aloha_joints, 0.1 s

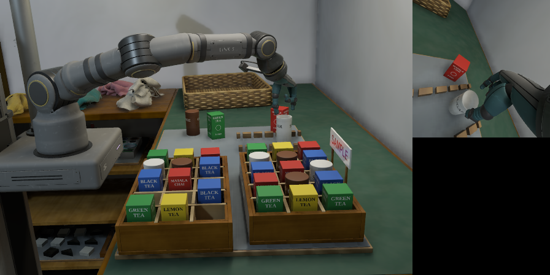R joints -156 -69 -108 57 -55 51 -13, 662 125 111, 0 0 -100, 78 62 0, 36, tips 13 6 105, 13 73 105, 5 37 62. Torso joints 495. Base. Camera 476 -1046 415, -3 95 -31, 100 2 -4
[-2.719, -1.208, -1.892, 0.987, -0.953, 0.887, -0.229, 0.44, 0.013, 0.006, 0.105, 0.013, 0.073, 0.105, 0.005, 0.037, 0.062, 0.495, 0.000, 0.000, 0.000]

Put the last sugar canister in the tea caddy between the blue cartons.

[-2.706, -1.225, -1.905, 1.023, -0.965, 0.850, -0.225, 0.36, 0.013, 0.012, 0.105, 0.013, 0.068, 0.105, 0.005, 0.036, 0.061, 0.495, 0.000, 0.000, 0.000]
